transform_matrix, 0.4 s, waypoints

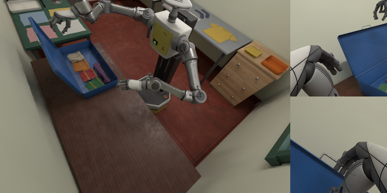R 808 -300 1203, 56 -1 -83, 83 -3 56, 36, tips 14 25 134, 25 78 135, 7 78 135, -11 43 71. L 632 196 1024, 38 -55 -75, -77 26 -59, 59, tips 12 -13 134, 26 -88 135, 7 -89 135, -11 -43 72. Base. Camera 926 662 1776, -42 -35 -84, -78 61 14
right matrix: 0.031 0.828 0.561 0.808 1.000 -0.028 -0.014 -0.300 0.004 0.561 -0.828 1.203; gripper: 0.036; thumb: 0.014 0.025 0.134; index: 0.025 0.078 0.135; middle: 0.007 0.078 0.135; ring: -0.011 0.043 0.071
left matrix: -0.516 -0.767 0.381 0.632 -0.795 0.263 -0.547 0.196 0.319 -0.585 -0.746 1.024; gripper: 0.059; thumb: 0.012 -0.013 0.134; index: 0.026 -0.088 0.135; middle: 0.007 -0.089 0.135; ring: -0.011 -0.043 0.072
base: 0.000 0.000 0.000

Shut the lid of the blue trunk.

right matrix: 0.034 0.823 0.567 0.815 0.999 -0.029 -0.018 -0.301 0.002 0.567 -0.824 1.213; gripper: 0.037
left matrix: -0.549 -0.741 0.387 0.632 -0.769 0.266 -0.581 0.210 0.328 -0.616 -0.716 1.024; thumb: 0.013 -0.014 0.134; index: 0.026 -0.087 0.135; middle: 0.007 -0.087 0.135; ring: -0.011 -0.043 0.071
